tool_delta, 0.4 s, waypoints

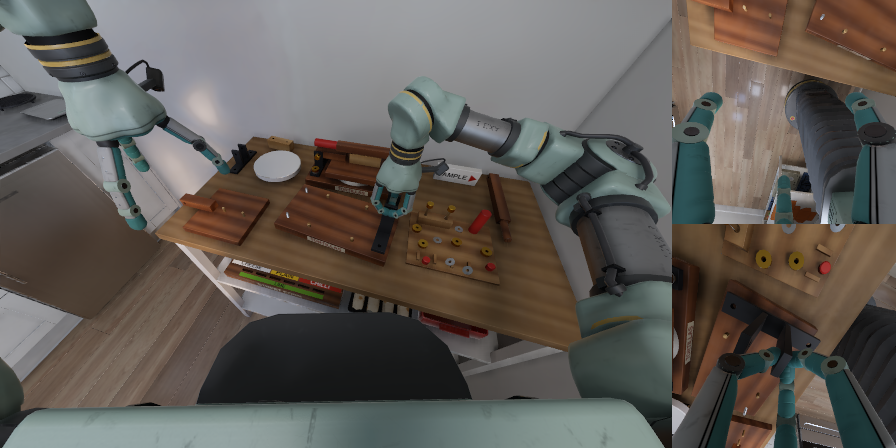R 133 401 378, 0 100 0, -39 0 -92, 3, tips 0 -11 145, 5 7 143, -5 7 143. L -265 230 279, 0 100 0, 89 0 45, 142, tips 0 82 147, 71 -41 147, -71 -41 147. Base. Camera 553, 0 77 64, 100 0 0

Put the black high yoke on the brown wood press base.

R502498499500500500521t500527482i476482477m524482478 L499500499
